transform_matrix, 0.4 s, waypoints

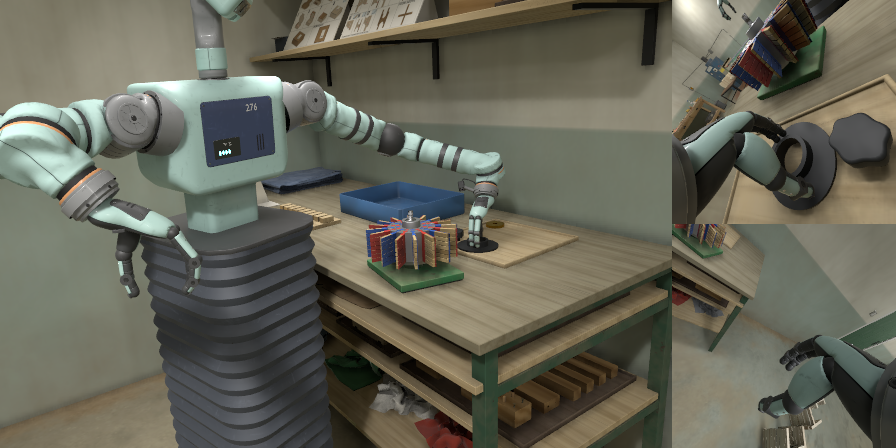R 440 -419 1069, 0 1 -100, 71 70 0, 52, tips 13 7 105, 17 72 105, 4 72 105. L 360 526 846, 0 -1 -100, -27 96 -1, 70, tips 13 2 105, 18 -81 105, 3 -81 105. Base. Camera 993 -697 1286, -66 70 -27, 74 66 -8
right matrix: -0.702 0.712 0.000 0.440 0.712 0.702 0.005 -0.419 0.004 0.003 -1.000 1.069; gripper: 0.052; thumb: 0.013 0.007 0.105; index: 0.017 0.072 0.105; middle: 0.004 0.072 0.105
left matrix: -0.963 -0.271 -0.001 0.360 -0.271 0.963 -0.006 0.526 0.003 -0.006 -1.000 0.846; gripper: 0.070; thumb: 0.013 0.002 0.105; index: 0.018 -0.081 0.105; middle: 0.003 -0.081 0.105
base: 0.000 0.000 0.000

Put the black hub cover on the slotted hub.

right matrix: -0.702 0.712 -0.001 0.439 0.712 0.702 0.005 -0.419 0.004 0.003 -1.000 1.069; gripper: 0.053
left matrix: -0.962 -0.272 -0.002 0.359 -0.272 0.962 -0.004 0.527 0.003 -0.003 -1.000 0.844; gripper: 0.062; thumb: 0.013 -0.003 0.105; index: 0.018 -0.076 0.105; middle: 0.003 -0.076 0.105
base: 0.000 0.000 -0.001
